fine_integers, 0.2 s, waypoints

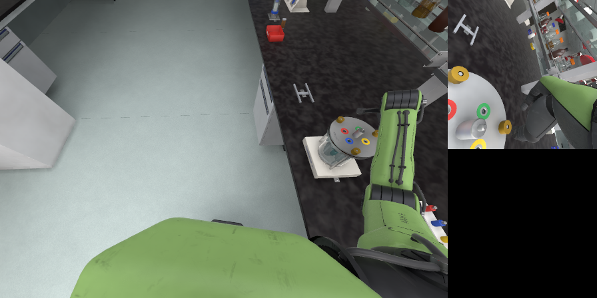R 591 -542 1079, -11 -46 -88, 93 -37 8, 21, tips 15 22 125, 15 72 125, 6 44 74, -10 40 66. Base. Camera 115 8 1589, 48 6 -87, 13 -99 0
59124,-54191,107921,22999,15314,-5008,2071,1501,2220,12453,1507,7199,12530,616,4381,7413,-1012,4011,6570,0,0,0

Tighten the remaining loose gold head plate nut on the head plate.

58368,-55137,107576,21802,16092,-6326,2064,1471,2268,12458,1487,7173,12451,611,4402,7436,-1014,4010,6580,-4,0,-4
